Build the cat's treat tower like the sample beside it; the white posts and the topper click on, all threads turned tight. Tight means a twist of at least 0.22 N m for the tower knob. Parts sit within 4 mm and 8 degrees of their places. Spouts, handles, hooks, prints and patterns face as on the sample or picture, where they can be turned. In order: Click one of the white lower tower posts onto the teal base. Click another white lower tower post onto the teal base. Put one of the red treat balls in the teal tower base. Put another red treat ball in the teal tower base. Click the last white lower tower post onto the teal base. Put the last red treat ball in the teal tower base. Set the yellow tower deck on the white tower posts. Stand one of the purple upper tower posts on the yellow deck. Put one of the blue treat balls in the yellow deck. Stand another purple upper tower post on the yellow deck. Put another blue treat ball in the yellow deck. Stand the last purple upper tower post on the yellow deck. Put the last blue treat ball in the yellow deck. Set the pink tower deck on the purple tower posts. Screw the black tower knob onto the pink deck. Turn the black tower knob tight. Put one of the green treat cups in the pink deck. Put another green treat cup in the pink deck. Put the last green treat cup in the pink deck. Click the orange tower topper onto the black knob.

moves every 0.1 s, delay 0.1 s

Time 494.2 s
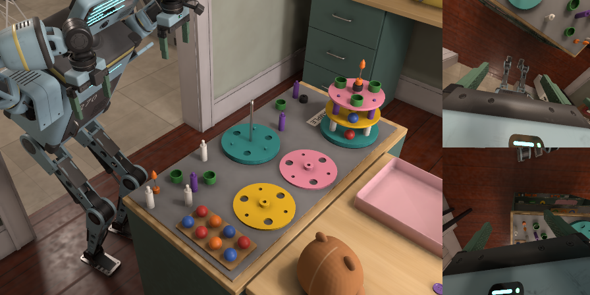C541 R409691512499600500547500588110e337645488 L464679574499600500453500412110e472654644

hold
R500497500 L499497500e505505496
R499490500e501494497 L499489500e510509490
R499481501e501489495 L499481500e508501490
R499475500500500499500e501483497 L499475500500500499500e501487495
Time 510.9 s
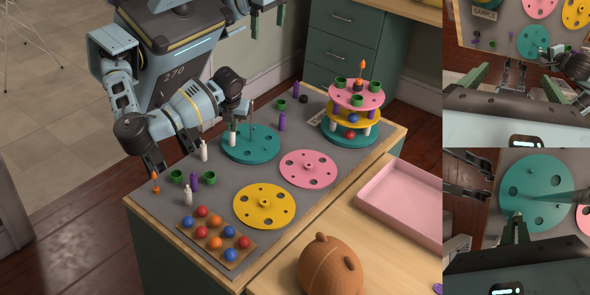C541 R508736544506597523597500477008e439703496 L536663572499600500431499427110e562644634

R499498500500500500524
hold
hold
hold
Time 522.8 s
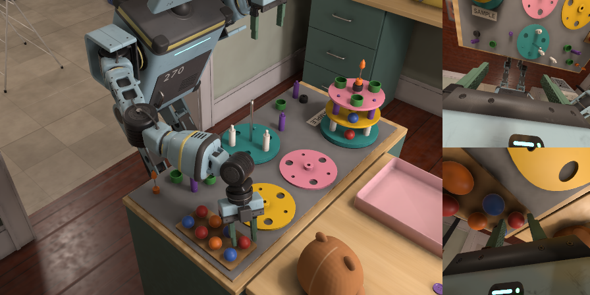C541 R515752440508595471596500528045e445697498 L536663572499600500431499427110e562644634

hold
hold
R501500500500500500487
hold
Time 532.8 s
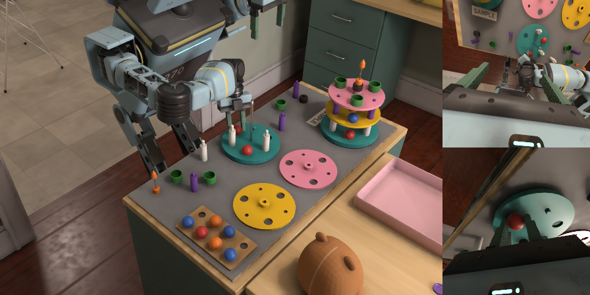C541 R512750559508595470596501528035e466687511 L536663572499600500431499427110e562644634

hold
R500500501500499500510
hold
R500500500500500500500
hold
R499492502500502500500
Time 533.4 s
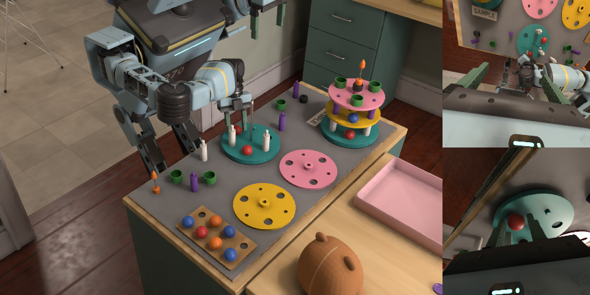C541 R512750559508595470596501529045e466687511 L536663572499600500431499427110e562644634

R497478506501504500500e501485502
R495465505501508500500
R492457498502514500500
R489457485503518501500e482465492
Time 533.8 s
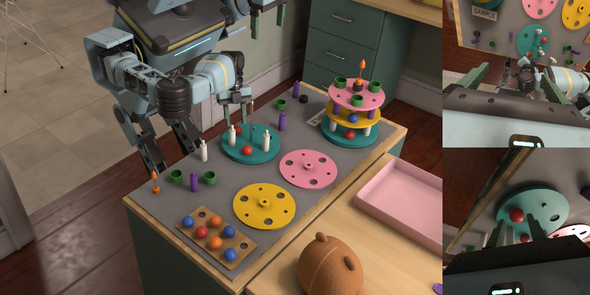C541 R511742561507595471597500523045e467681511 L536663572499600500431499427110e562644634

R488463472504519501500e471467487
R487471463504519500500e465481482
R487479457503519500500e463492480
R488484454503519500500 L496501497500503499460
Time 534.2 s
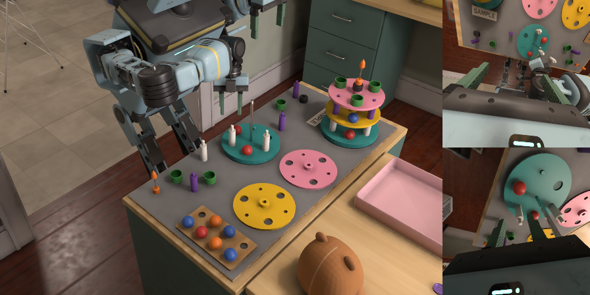C541 R505725548498597476600500492045e451669504 L536663572499600500431499427110e562645634

R489486453503519499500 L489500492498507498460e492490498
R488492452503519499500 L481509486497512497460e491493495
R488494452502519499500 L476518483496515497500e494500490
R489497452503519499500 L475528481495516497500
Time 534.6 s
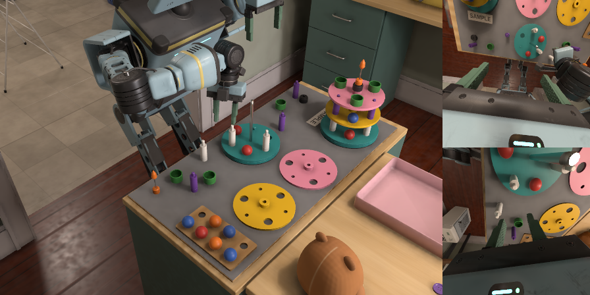C541 R501720530493598481594500467045e440670499 L531664569502600497424500435110e560642633

R490498451503519499500 L476532481495517497460
R490501451502518499500 L477532482495517497460
R490502452502518498500 L476532482495517498460
R490504452502519498500 L476532482494517498473
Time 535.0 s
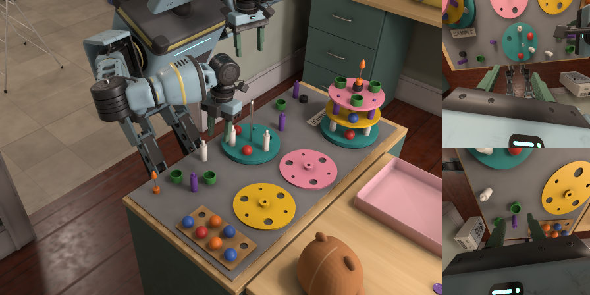C541 R496719509490599487582501442045e428673495 L521677561505599489411500455058e559647626

R490506451502519498500e483505497 L477533482494517498500e498513485
R491508452502519498500e487503498 L478534482494517499500
R491509452501519497500 L477534483494517499500
R491512453501519497500 L477533483494517500500e500526482
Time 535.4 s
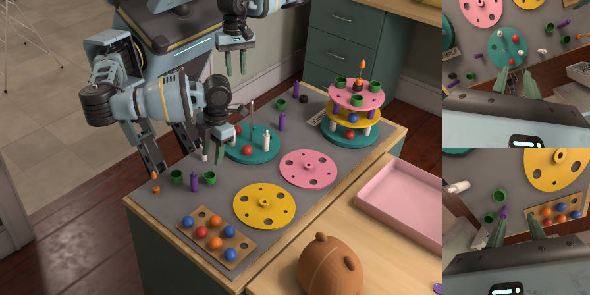C541 R492722488491599494562501421045e421675493 L511692553504598480402500479031e559653620

R491513453501518497500 L478533482494517500500
R493516454501518497500 L478534482494517500500
R493520455500519497500 L478535483494517500500
R493525458500519497500 L479535484494517501500
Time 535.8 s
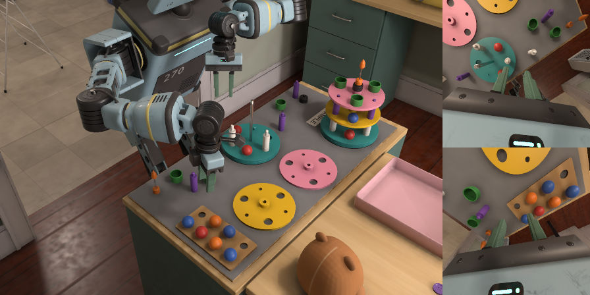C541 R489727468494600499538501407045e419679492 L501706545499596471400500505031e558664612

R494530461500519497500 L480535483494517502500
R496531470500517497500 L480535483494517502500
R498530482500513497500 L481535483494517502500e497525491
R499522492499508498500 L484532485495515502500
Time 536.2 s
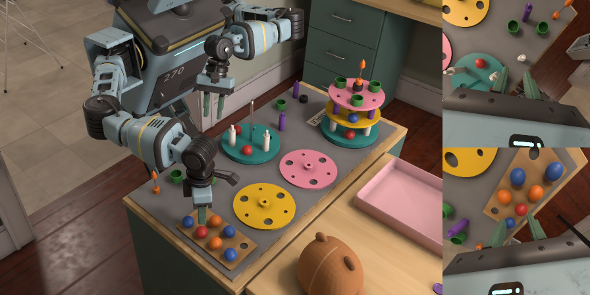C541 R486739451498600500511501401045e422685492 L492722537489593464405500530031e557676607

R500510498499504499500 L488527488496512501500
L493518492497508501500
L497508497
hold
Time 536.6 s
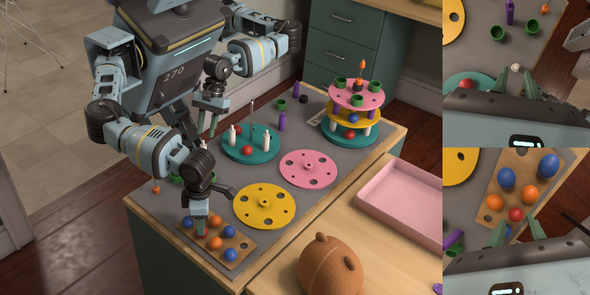C541 R486745449500600500503500400045e421688492 L487734532480590462412500547031e555684604

hold
hold
L499504497
L497509495
L497512495
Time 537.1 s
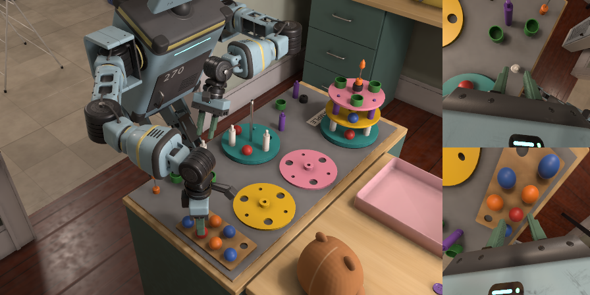C541 R486745449500600500503500400045e421688492 L487735532480590461412500547031e555685604

L498511495
L498509496
L498506498
hold
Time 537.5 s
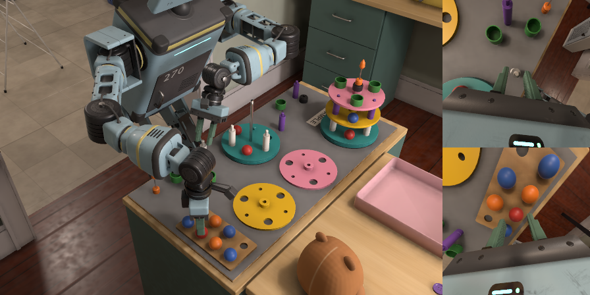C541 R486745449500600500503500400045e421688492 L485739529480590462412500547031e553688602

L500500499
L500500499500500500468
L500500500
hold
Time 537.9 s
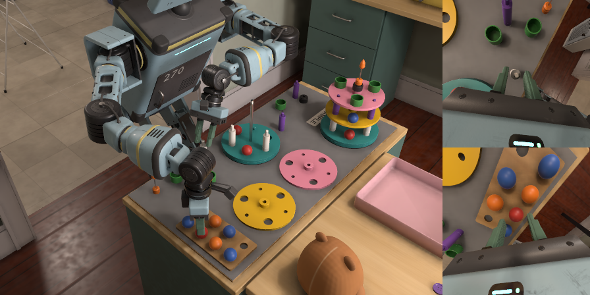C541 R486745449500600500503500400045e421688492 L485740529480590462412500547025e553689602

hold
hold
hold
L501498500
L502486503
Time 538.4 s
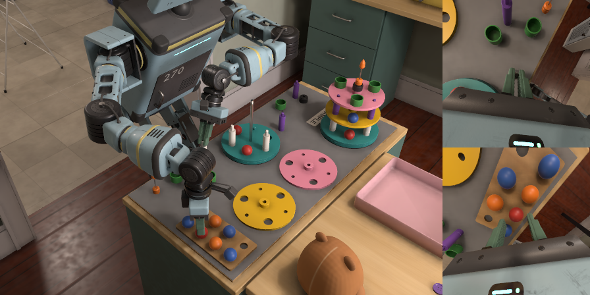C541 R486745449500600500503500400045e421688492 L485740529480590462412500547008e553689602

L503473509
L509468522e515479515
L515471535
L522477541
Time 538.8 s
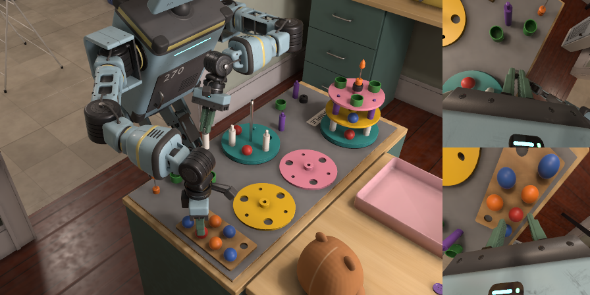C541 R486745449500600500503500400045e421688492 L488729536480590461412500547008e557683605

L526483542
L533489539
L538494535e529498545
L544499529
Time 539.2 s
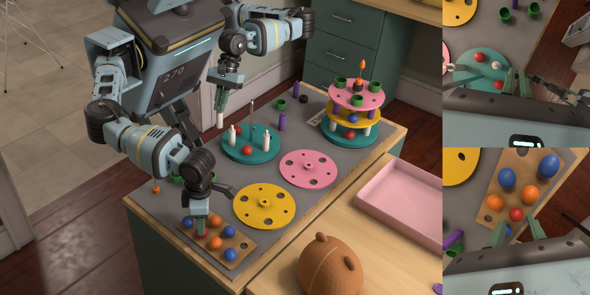C541 R486745449500600500503500400045e421688492 L500722553480590461412500547008e569680620

L548503523
L549509516
L546513510
L534517505
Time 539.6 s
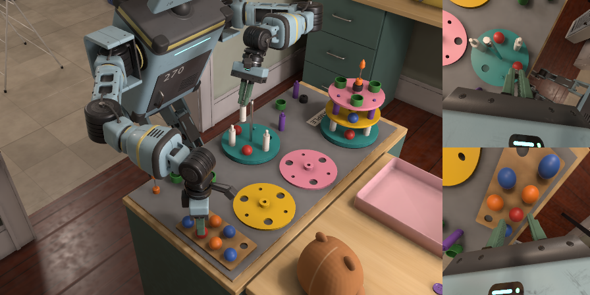C541 R486745449500600500503500400045e421688492 L520724562479590461412500548008e579683640

L521519503
R500500500 L509512501
L503504500
hold
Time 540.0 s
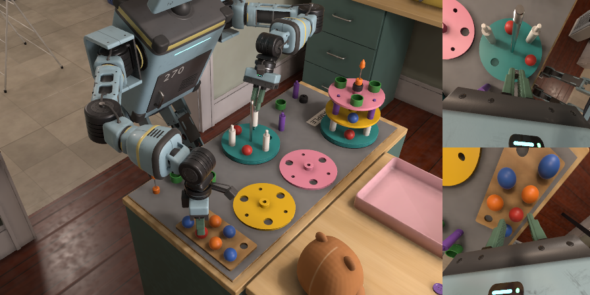C541 R486745449500600500503500400045e421688492 L528730563479590462412500547008e582688648

hold
L500503499
L500506499499500501500
L499509499e500502501
L499510499
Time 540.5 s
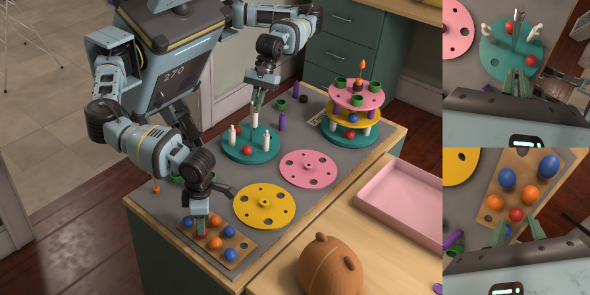C541 R486745449500600500503500400045e421688492 L528732563479590461412500547008e582689648

L499510498
L499511498
L499511499
L500515499
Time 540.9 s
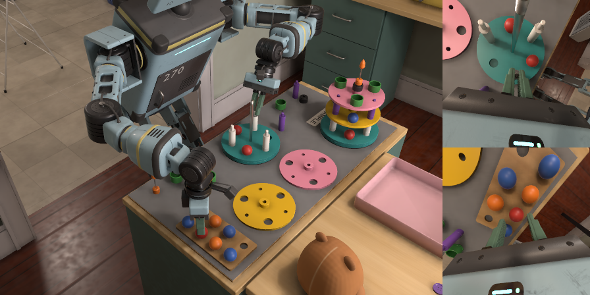C541 R486745450500600500503500400045e421688492 L528735563479590461412500547008e582690648

hold
L500514499
hold
hold
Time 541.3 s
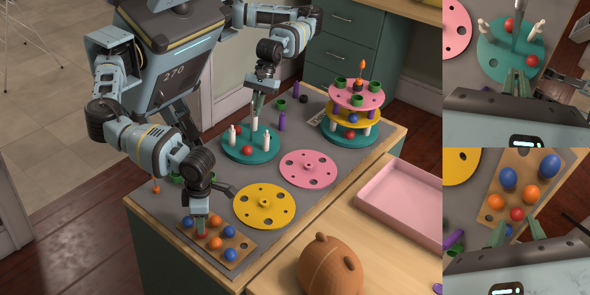C541 R486745450500600500503500400045e421688492 L528735563478589459412500547008e582691649

L500510499
L500507499
L500503500
L500499501
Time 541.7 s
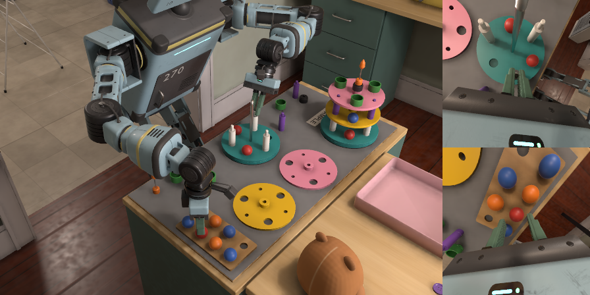C541 R486745450500600500503500400045e421688492 L528735563478589460412500547008e582691649

hold
hold
hold
hold
R500507500
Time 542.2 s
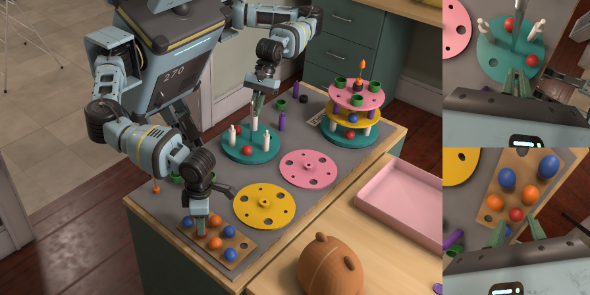C541 R486745449500600500503500400045e421688492 L528735563478589460412500547008e582691649

R500513500
R500516500
R500515501
R500512501
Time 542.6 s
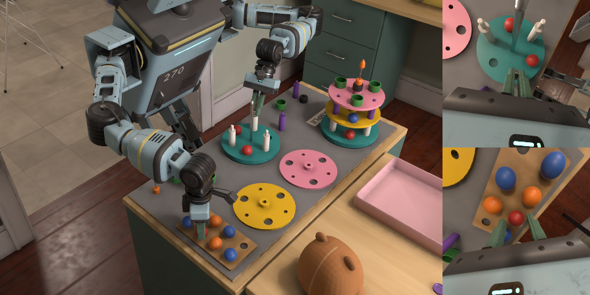C541 R486750449500600500503500400045e422690492 L528735563478589460412500547008e582691649

R500508500
R500504500
hold
R499500500500500500488 L500498501501500500524
